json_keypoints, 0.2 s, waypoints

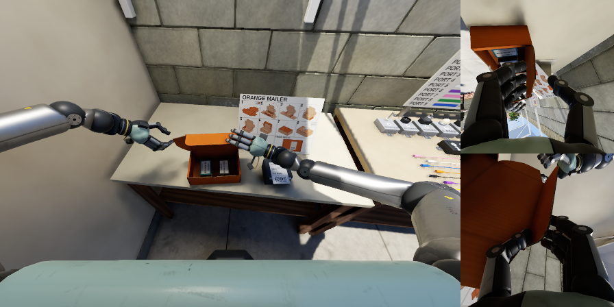R 582 -11 1031, 44 90 6, -54 21 81, 14, tips 0 -18 144, 23 21 147, 0 14 145, -23 12 146. L 599 279 1006, 34 -63 -70, 94 19 29, 35, tips 0 27 145, 23 -26 146, 0 -25 146, -23 -25 146. Base. Head 0 52. Camera 129 1 1495, 62 0 -79, 0 -100 0
{"right": {"points": [528.9, -118.1, 1023.2, 591.1, -14.2, 1017.1, 572.5, -7.1, 1044.9], "thumb": [0.0, -17.7, 144.2], "index": [23.0, 20.6, 147.1], "middle": [0.0, 14.2, 145.0], "ring": [-23.0, 12.4, 145.6]}, "left": {"points": [557.7, 354.1, 1090.2, 624.3, 283.6, 1014.4, 573.0, 273.4, 998.5], "thumb": [0.0, 27.0, 144.6], "index": [23.0, -25.5, 146.2], "middle": [0.0, -25.3, 146.1], "ring": [-23.0, -25.4, 146.1]}, "base": [0.0, 0.0, 0.000], "head": [0.000, 0.902]}

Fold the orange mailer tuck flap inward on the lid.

{"right": {"points": [530.8, -117.9, 1004.8, 595.2, -15.3, 1008.6, 569.4, -5.0, 1025.7], "thumb": [0.0, -15.7, 143.2], "index": [23.0, 11.4, 144.7], "middle": [0.0, 14.7, 145.2], "ring": [-23.0, 12.1, 145.4]}, "left": {"points": [557.5, 354.0, 1090.4, 624.3, 284.6, 1013.8, 572.9, 273.8, 998.2], "thumb": [0.0, 27.4, 144.5], "index": [23.0, -25.9, 146.3], "middle": [0.0, -25.7, 146.2], "ring": [-23.0, -25.8, 146.2]}, "base": [0.1, 0.0, 0.000]}
